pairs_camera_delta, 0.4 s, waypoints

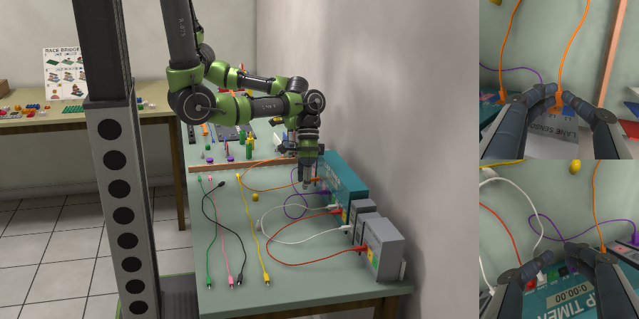R 195 65 1263, 2 80 60, 4 -60 80, 16, tips 0 -17 145, 12 16 147, -12 16 146. L 189 -24 1504, 4 97 24, -8 -24 97, 5, tips 0 12 145, 12 -10 147, -12 -11 147. Base. Camera 1508, -2 -90 -44

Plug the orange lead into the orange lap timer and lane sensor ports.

R: position x=-19 y=+12 z=-47 rotation rx=+2.9 ry=+7.3 rz=+3.1 grip=+1 thumb thumb_x=+0 thumb_y=+0 thumb_z=+0 index index_x=+0 index_y=+0 index_z=+0 middle middle_x=+0 middle_y=+0 middle_z=+0 | L: position x=+6 y=+29 z=-1 rotation rx=+0.2 ry=+2.7 rz=+2.3 grip=-5 thumb thumb_x=+0 thumb_y=-8 thumb_z=-3 index index_x=+0 index_y=+8 index_z=-3 middle middle_x=+0 middle_y=+7 middle_z=-3 | base forward=+0 left=+0 turn_left=+0.0
